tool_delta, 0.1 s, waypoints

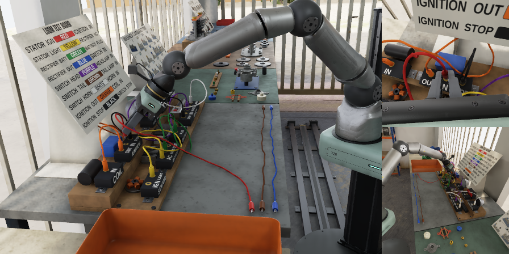R -199 408 990, -66 74 -10, -15 0 99, 10. Base. Camera 527, -2 39 92, 100 5 0

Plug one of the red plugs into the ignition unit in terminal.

R492500508500502500490 B500500500
